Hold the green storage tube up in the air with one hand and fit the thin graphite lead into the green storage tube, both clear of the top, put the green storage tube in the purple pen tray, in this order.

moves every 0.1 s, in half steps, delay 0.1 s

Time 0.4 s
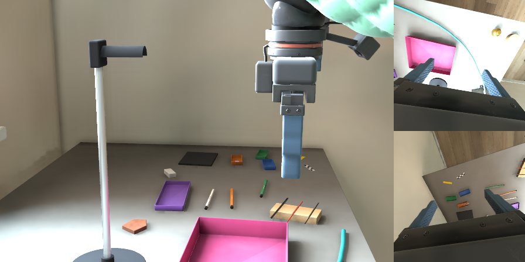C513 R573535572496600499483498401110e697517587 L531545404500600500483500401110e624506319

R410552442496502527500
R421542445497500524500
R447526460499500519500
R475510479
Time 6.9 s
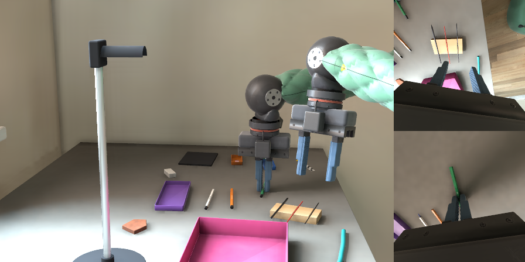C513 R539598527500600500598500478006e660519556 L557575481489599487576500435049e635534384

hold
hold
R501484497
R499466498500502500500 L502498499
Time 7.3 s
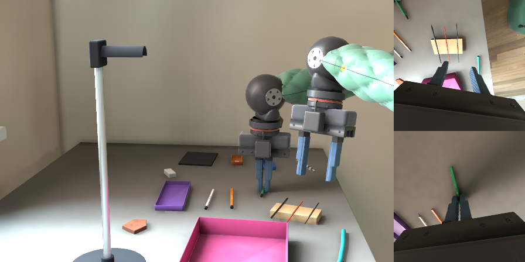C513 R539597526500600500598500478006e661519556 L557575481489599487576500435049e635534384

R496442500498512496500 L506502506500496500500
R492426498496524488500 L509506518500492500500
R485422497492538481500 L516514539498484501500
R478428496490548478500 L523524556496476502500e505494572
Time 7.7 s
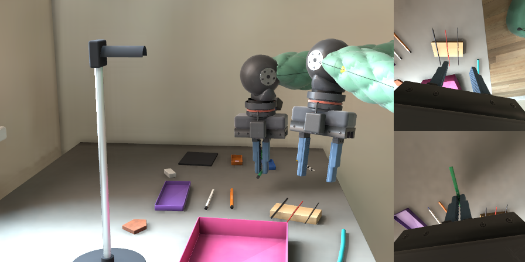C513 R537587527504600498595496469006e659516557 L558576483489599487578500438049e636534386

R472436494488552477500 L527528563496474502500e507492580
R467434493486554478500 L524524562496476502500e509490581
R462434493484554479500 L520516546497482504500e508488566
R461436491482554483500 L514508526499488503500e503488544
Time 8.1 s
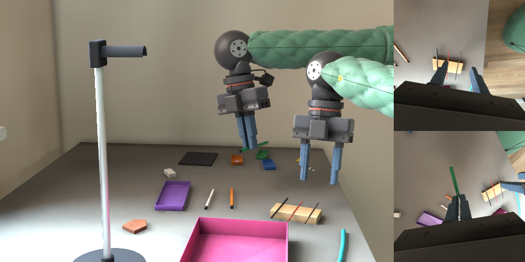C513 R530571526518597482571474434006e648511550 L563583497492598482589499454049e639534401

R460438489481552485500 L508502507
R461440491480550488500 L505498502
R467452493485540492500
R478466496488528495500
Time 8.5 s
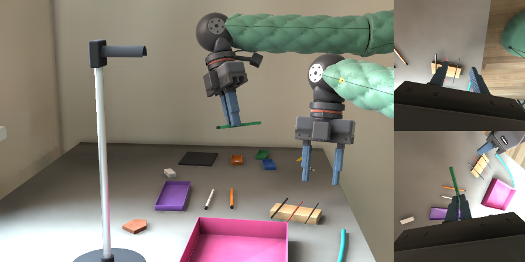C513 R521559525518590461539457418006e639504544 L564584500491598481591500458049e640534404

R489480497492516498500
L502496499
hold
hold
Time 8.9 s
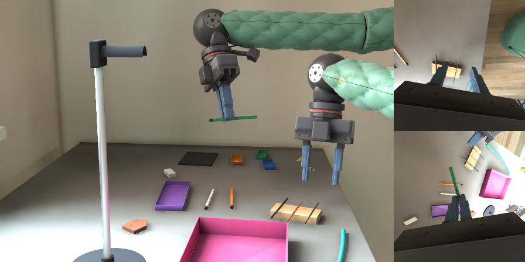C513 R518556524516588455529453417006e638502543 L564584500491598481590500457049e640534405

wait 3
R503496496
hold
hold
R503494496
hold
L501502497500498500464
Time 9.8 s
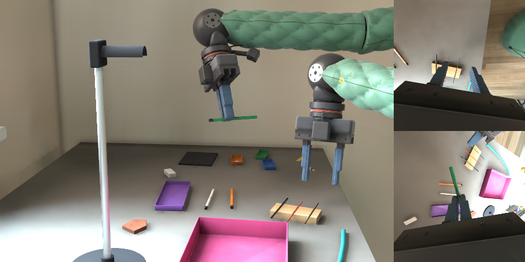C513 R518556524516588456530453417006e638502542 L564584500491598481590500457049e640534404

L501510497
L502522499
L504536498
L504538498
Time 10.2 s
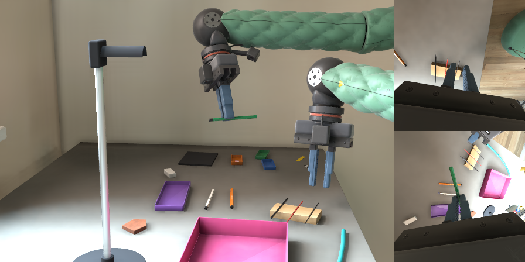C513 R518556524516588456530453417006e638502542 L564587500492598481591500458013e641534405

L501534497
L501524497
L503518496
L504508498
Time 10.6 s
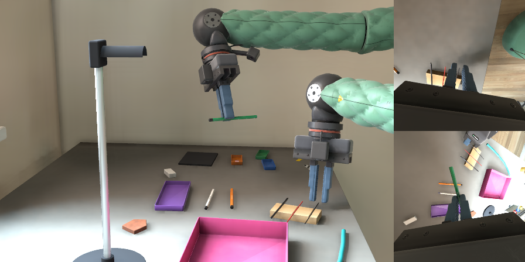C513 R518556524516588456530453417006e638502542 L564595500492598481591500458013e642535406

hold
hold
L501496497500500500486
hold
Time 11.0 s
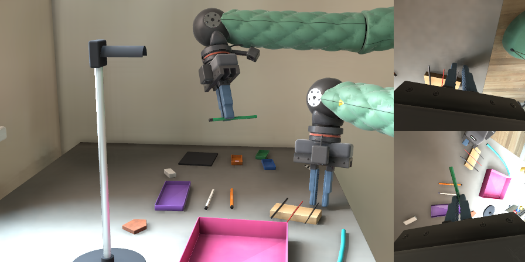C513 R518556524516588456530453417006e638502542 L564596500492598481591500458013e643535407

hold
hold
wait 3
L502488499
L502474499501502502500
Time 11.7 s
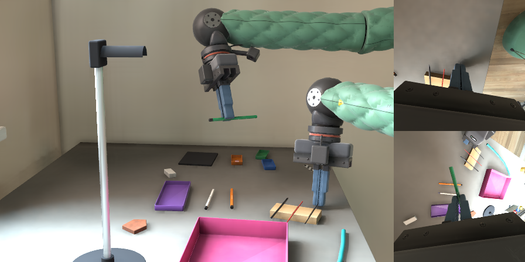C513 R518556524516588456530453417006e638502542 L564596500492598481591500458000e643535407

L502454508503508505500e481486503
L501438520505514509500e479486500
L502434542511526517500e480486501
L502438563517538523500
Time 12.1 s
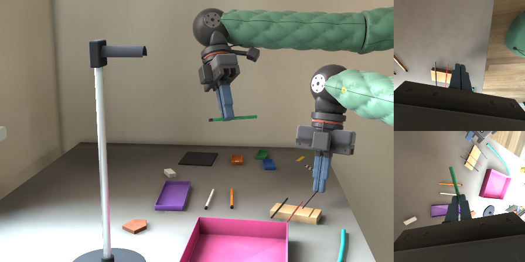C513 R518556524516588456530453417006e638502542 L564588502487598484588504453000e641534405

L502440572518544525500
L505444572518544522500
L506444574522544520500
L507444573526544518500e483488498
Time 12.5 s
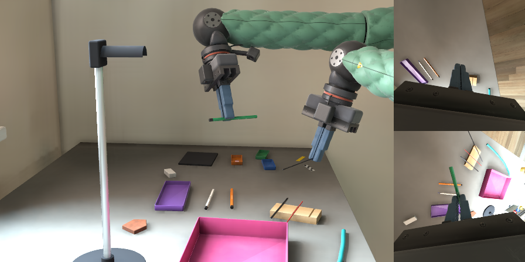C513 R518556524516588456530453417006e638502542 L564575517468595503567525430000e639533403

L507444573527544517500e480486497
L508442575528542514500e481486503
L506446567522532511500e484482517
L503454553514520506500e486480528
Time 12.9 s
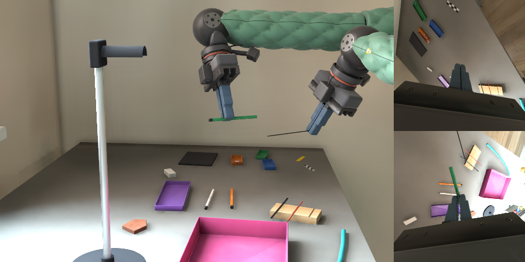C513 R518556524516588456530453417006e638502542 L565564534462587532538546420000e636532401

R504496498 L496470531508510502500
L489484508
hold
hold
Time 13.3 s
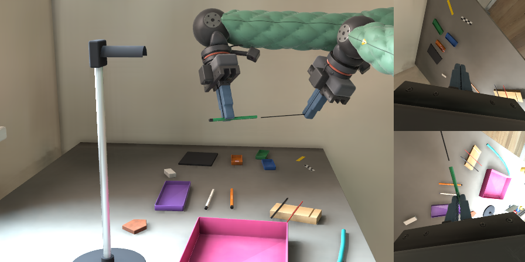C513 R518556524516588455530453417006e638502542 L564557542463583541529552420000e634529404

hold
hold
hold
L499496498
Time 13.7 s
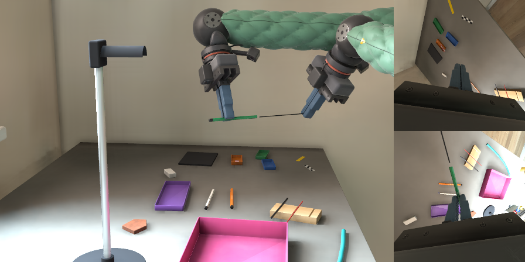C513 R518556524516588456530453417006e638502543 L564557542463583541529552420000e634529403

L495496496
L495496496
L497496495
hold
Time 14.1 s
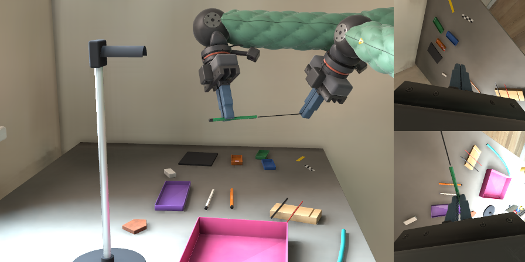C513 R518556524516588456530453417006e638502543 L563557542463583541529552420000e633529403

hold
L502496499
hold
hold
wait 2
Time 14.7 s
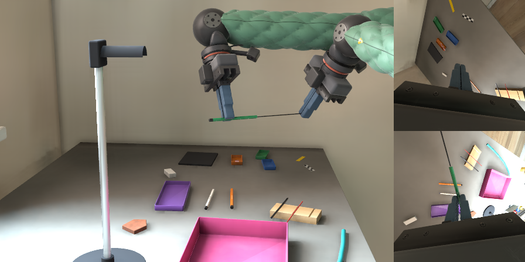C513 R518556524516588456530453417006e638502543 L563557542463583541529552420000e633529403

L504496498
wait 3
L498494496
L493494495
hold
hold
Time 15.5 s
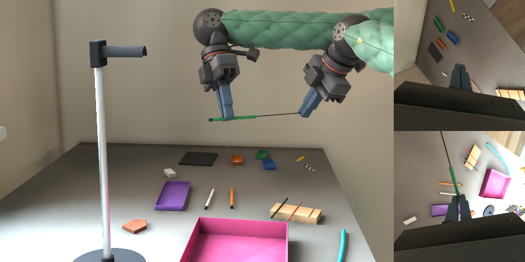C513 R518556524515588455530453417006e638502542 L562557541463583541529552420000e633528403

hold
L505498497
L511498499
hold
L504496500
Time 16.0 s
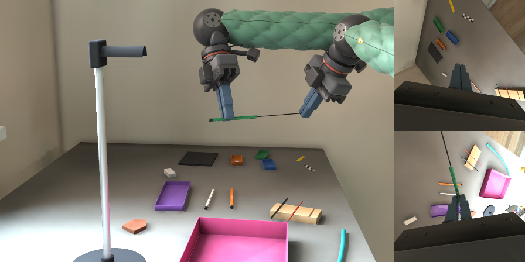C513 R518556524516588456530453417006e638502543 L563557541463583541529552420000e633529403

hold
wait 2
L501496497
hold
L501496497
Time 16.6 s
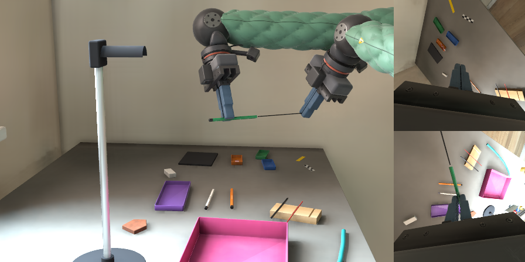C513 R518556524516588456530453417006e638502542 L563557542463583541529552420000e634529404

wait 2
L497496495
L493498495
L495498496
hold
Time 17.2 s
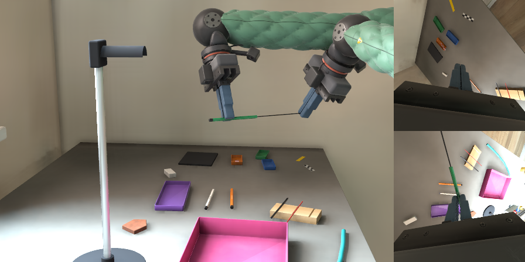C513 R518556524516588456530453417006e638502543 L562557541463583541529552420000e633528403

hold
L495496496
L489496492
L476496488
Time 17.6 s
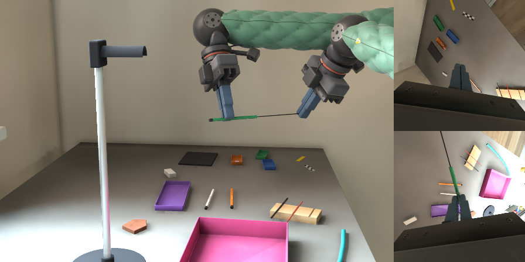C513 R518556524516588456530453417006e638502543 L561557541463583541529552420000e633528403

L465496485
L458496481e475476504
L456496481
L450494479
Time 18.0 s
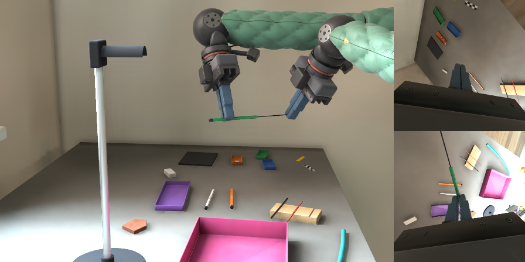C513 R518556524516588456530453417006e638502542 L552557538463583541529552420000e630526402

L454494482
L453494480
L458496481
L466496484
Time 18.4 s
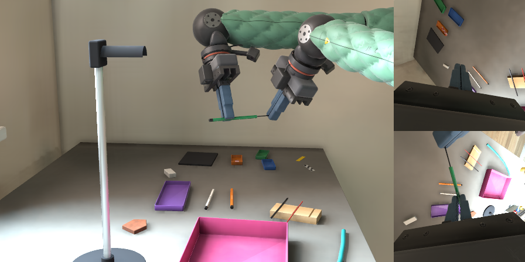C513 R518556524516588456530453417006e638502543 L543557535463583541529552420000e626523402

L476496488
L484496491
L492496493
hold
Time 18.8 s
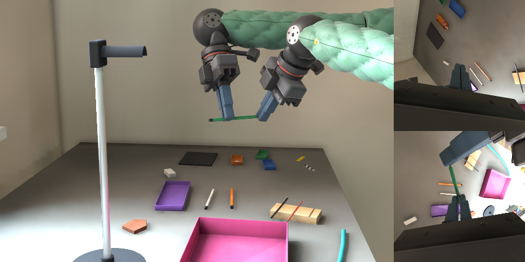C513 R518556524516588456530453417006e638503543 L537557532463583541529552420000e624521402

L501496497
hold
hold
L501496497500500500516
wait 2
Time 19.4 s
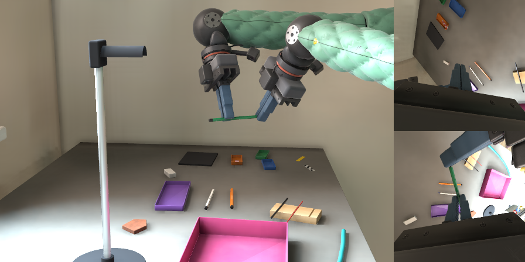C513 R518556524516588455530453417006e638503543 L536557532463583541529552420008e624521402

hold
L509496500
L517496502
R500496496503496501500 L528492497e500500500
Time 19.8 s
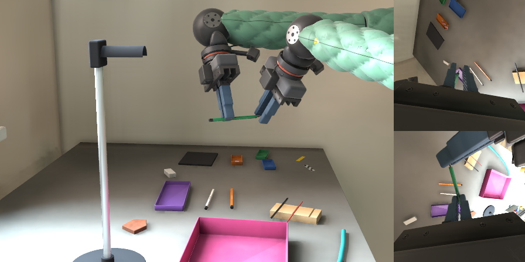C513 R518556524516588456530453417006e638503543 L537557532463583541529552420016e624521402

R494498494505488502500 L540486481e502506483
R485498490512478505500 L535478454
R475500484515468508500 L522470427
R468500483519458510500 L510464408500500500540
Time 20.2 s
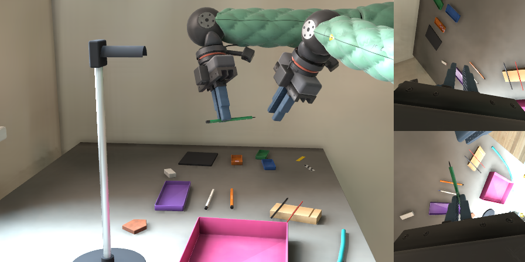C513 R515557523518591463541458419006e635499540 L544554526463583541529552420016e626524395

R466500484520454512500 L507464403500500500540e494504426
R467500486519454515500 L508464405500500500540e494500424
R467500486517456518500 L506462406500500500540e496498425
R467500486515456519500 L508464412500500500540e498498433
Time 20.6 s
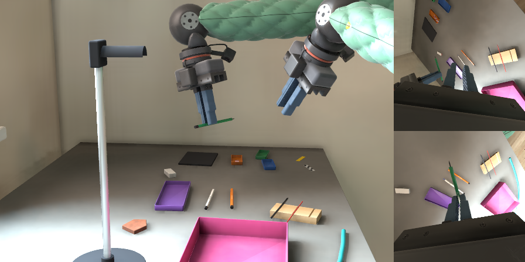C513 R507558520519596482569474433006e625489532 L546547506463583541529553420016e626526377

R466498484515456519500 L507470424501500497540e499496444
R466498482513454520500 L506476438499500498540
R464498483510456522500 L503484460
R465500480507456521500 L503490480
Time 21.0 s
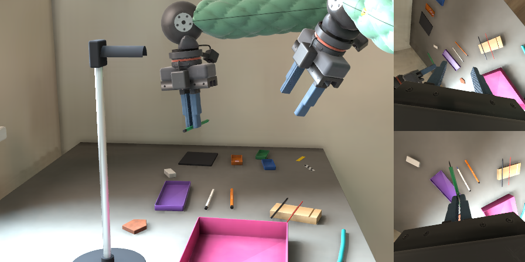C513 R499559517510599495589489455006e621484525 L546541492463583541529552420056e627526362

R465500480507458521500
R470498482506462520500 L502496499
R484496486501474515500
R494492492500486509500
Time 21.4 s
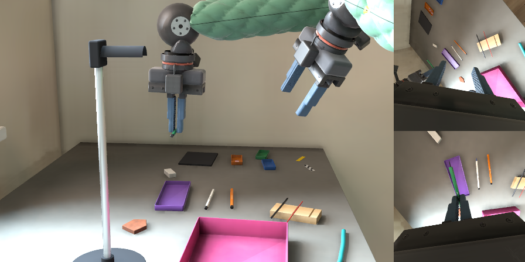C513 R489560513495600502599506488006e619482520 L546541489463583541529552420060e628526360

R504494498500494504500
hold
R511494499 L502498499
hold
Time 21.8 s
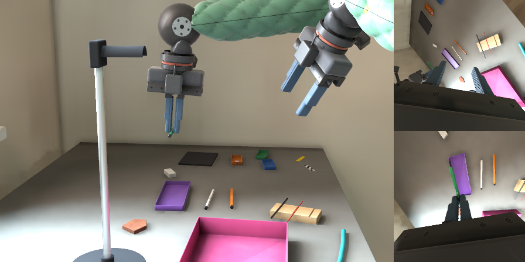C513 R488560512492600502599508492006e619483521 L547540489463583541529552420060e628526360

R508494498
hold
L503496501
hold
hold
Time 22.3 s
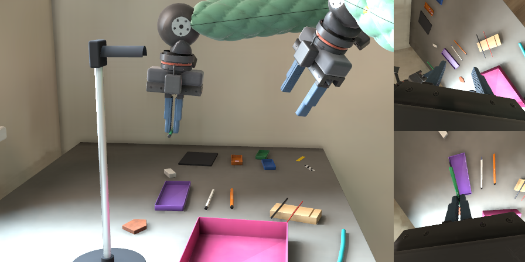C513 R488560512492600502599508492006e619483520 L546541489463583541529552420060e628526360

L503498501
hold
R509494500
R509500500e477472458 L504504498e495504507
R511512499e477486458 L504516498e495516507
R509526500e478500455 L502530499e496530509
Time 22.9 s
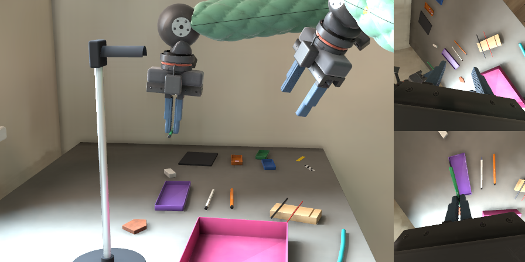C513 R488561512492600501599508492006e619483521 L547541489463583541529552420060e627527360

R508538498e475506450 L501540502e496538509
R508548498e474508443 L503552501e500544509
R509544500e474506443 L502548499e500544509
R509536500e477506449 L502540499e498540508
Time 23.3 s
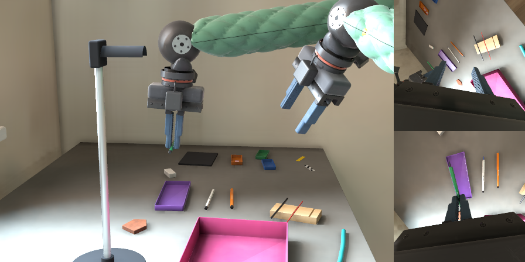C513 R488569512492600501599508492006e619491520 L547549489463583541529552420060e628535360

R509530500e478508455 L503534501e495538507
R511530499e479510457 L503536501e495538507
R512536501e477508453 L502540499e498540508
R512536501e477508453 L502540499e498540508
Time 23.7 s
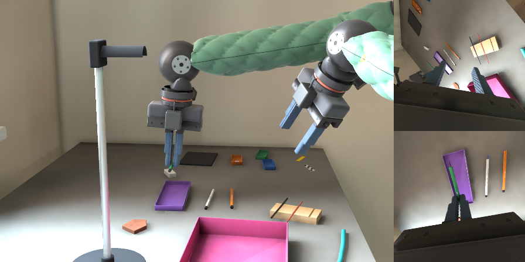C513 R488579512492600502599508492006e619500519 L547560489463583541529552420060e628544360

R509530500e478508455 L503534501e496536509
R509532500e478508455 L503534501e495536507
R511534499e478510455 L502538499e498540508
R511530499e481512456 L502536499e498538508
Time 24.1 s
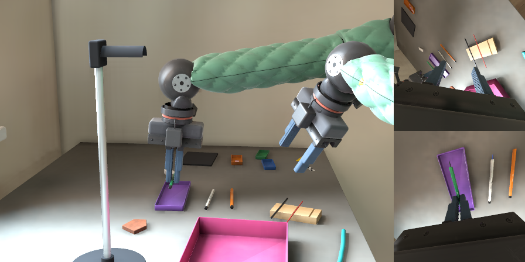C513 R488589512492600501599508492006e618508519 L547569489463583541529552420060e628553360

R511524499e482512462 L503528501e493534508
R510512497e482502466 L503514501e490524507
Re480484463
hold
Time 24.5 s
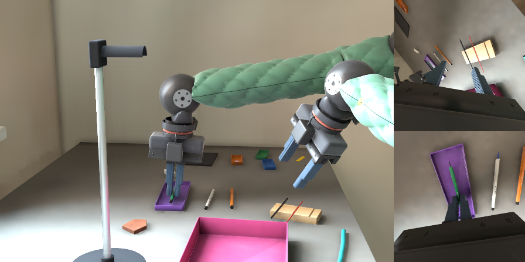C513 R488595512492600502599508492006e619517521 L547576489463583541529552420060e627561360

hold
hold
hold
R507498501498498501500
